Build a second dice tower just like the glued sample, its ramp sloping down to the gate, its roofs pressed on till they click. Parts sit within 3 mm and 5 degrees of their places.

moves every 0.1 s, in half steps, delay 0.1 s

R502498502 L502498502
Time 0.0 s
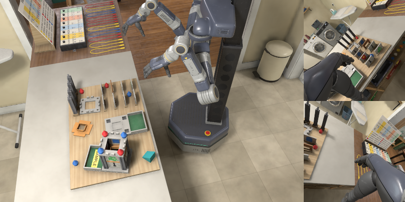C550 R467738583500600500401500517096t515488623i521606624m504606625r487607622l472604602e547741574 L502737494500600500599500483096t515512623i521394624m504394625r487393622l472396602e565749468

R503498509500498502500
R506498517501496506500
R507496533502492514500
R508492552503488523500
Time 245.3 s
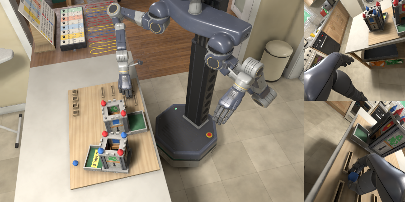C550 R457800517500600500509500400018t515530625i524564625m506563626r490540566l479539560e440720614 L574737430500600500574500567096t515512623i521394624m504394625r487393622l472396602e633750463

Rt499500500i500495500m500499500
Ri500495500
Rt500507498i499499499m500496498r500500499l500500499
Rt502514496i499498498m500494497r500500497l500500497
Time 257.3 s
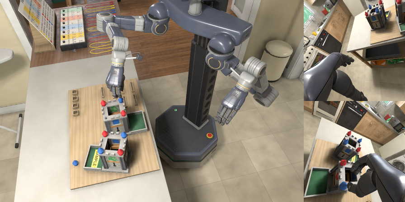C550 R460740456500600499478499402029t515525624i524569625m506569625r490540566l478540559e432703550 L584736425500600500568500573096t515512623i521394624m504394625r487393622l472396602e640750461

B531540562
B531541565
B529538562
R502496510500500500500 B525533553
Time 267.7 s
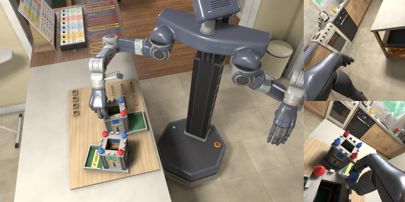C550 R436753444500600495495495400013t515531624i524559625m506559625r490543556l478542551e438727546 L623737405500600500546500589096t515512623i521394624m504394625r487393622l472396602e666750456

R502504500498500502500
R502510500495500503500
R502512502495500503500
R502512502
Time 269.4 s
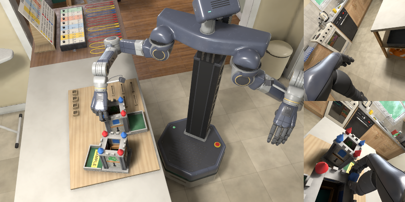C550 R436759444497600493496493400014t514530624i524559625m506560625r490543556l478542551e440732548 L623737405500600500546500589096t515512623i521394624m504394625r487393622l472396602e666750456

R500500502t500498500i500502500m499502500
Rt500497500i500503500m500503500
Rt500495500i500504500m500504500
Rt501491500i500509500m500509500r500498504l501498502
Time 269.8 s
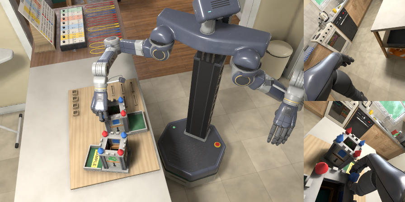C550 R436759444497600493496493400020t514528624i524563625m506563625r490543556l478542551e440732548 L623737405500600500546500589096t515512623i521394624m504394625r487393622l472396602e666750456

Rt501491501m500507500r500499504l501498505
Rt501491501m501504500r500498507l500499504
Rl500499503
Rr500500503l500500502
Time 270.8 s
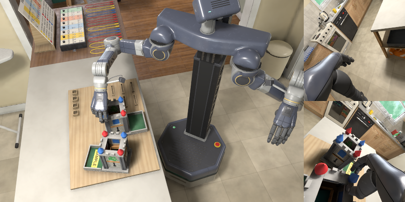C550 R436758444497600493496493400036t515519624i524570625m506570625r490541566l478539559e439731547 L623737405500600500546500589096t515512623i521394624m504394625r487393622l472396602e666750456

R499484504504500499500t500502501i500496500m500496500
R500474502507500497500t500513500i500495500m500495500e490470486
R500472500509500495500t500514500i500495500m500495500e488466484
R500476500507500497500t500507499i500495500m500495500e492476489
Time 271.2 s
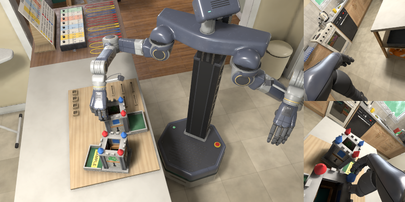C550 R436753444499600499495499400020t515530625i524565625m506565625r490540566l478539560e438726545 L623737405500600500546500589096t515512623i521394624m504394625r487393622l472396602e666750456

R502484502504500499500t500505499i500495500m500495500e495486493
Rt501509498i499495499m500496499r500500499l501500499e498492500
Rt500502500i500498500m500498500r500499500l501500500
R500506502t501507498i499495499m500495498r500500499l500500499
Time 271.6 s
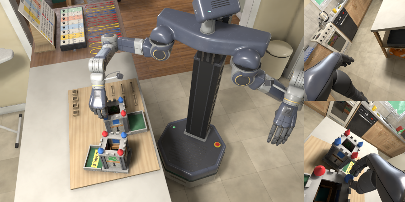C550 R436752444500600500495500400009t516536624i523560625m506560625r490540566l479539559e437724544 L623737405500600500546500589096t515512623i521394624m504394625r487393622l472396602e666750456

R500512502t501516494i499490497m499490496r500500497l500500498
R500514502t499497501i500501500m500501500r500500501l500500501
R502518502i501504501m500502501
R500522502t499495502i501505502r500500502
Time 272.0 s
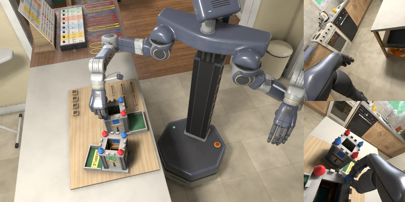C550 R436754444499600499495499400011t515534624i523559625m506561625r490540566l479539559e437725544 L623737405500600500546500589096t515512623i521394624m504394625r487393622l472396602e666750456

R500520502t500498501i501503501m500501501
R499518504m500499500
R499516504m500498500
R501514504t500505499i499499499
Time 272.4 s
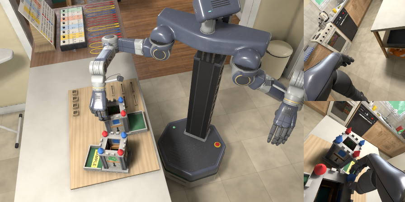C550 R436756444499600499495499400019t515528626i525563626m506563626r490540566l479539560e438727544 L623737405500600500546500589096t515512623i521394624m504394625r487393622l472396602e666750456

R499516504i499498500m500497500
Rt501507499i499498500
Rt501508498i499497499m500496499
hold
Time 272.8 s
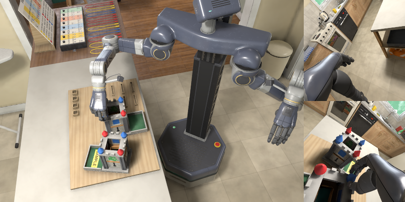C550 R436756444499600499495499400019t514528625i524563626m506562625r490540566l479539560e438727545 L623737405500600500546500589096t515512623i521394624m504394625r487393622l472396602e666750456

Rt501509498i499496499
R499512504t501505498i499501500m500501500
R499502504t501496498i499511499m500511500
R499488504t501488498i499519499m500519500
R500462502t501485498i499519498m500519499
R501440504t500489501i500508500m500508500e494464497
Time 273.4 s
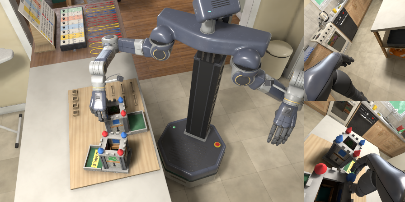C550 R436754444500600500495500400041t515521623i523577625m506577626r490540566l479539560e437725544 L622737405500600500546500589096t515512623i521394624m504394625r487393622l472396602e666750456

R497436522t500495501i501500501m500499500e499464508
R490438541i501497501e506472525
R480444564m500498500e514484539
R474450579e522492554
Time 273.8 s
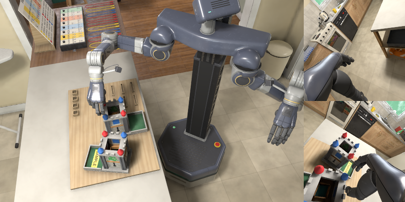C550 R433739452499600500495500400051t515514624i524580625m506579625r490540566l479539560e438719549 L623737405500600500546500589096t515512623i521394624m504394625r487393622l472396602e666750456

R471456587i500499500e526492555
R472462589
R475470585
R477476575
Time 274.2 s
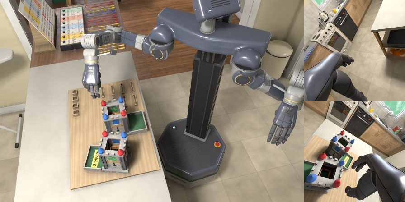C550 R427731471499600499495499400050t515514624i524579625m506579625r490540566l479539560e445719561 L623737405500600500546500589096t515512623i521394624m504394625r487393622l472396602e666750457

R481486562
R484496550e518502525
R491506531
R496510514
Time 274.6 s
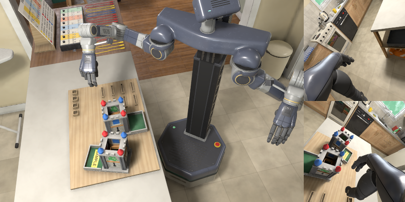C550 R424729481500600500495500400050t515514624i524579625m506579625r490540566l479539560e449720566 L622737405500600500546500589096t515512623i521394624m504394625r487393622l472396602e666750456

hold
R502502502
R502500502
hold
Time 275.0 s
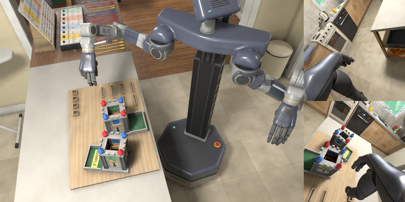C550 R423731482500600500495500400050t515514624i524579625m506579625r490540566l479539560e449721567 L623737405500600500546500589096t515512623i521394624m504394625r487393622l472396602e666750456

hold
hold
hold
hold
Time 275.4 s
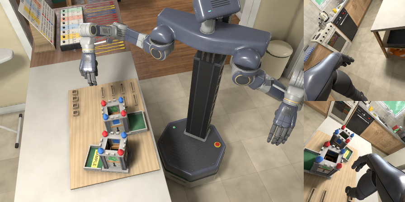C550 R423731482500600500495500400050t515514624i524579625m506579625r490540566l479539560e449721567 L623737405500600500546500589096t515512623i521394624m504394625r487393622l472396602e666750456

hold
hold
hold
hold
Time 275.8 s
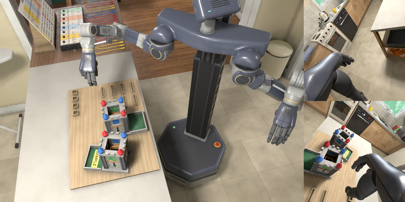C550 R423731482500600500495500400050t515514624i524579625m506579625r490540566l479539560e449721567 L623737405500600500546500589096t515512623i521394624m504394625r487393622l472396602e666750456

done
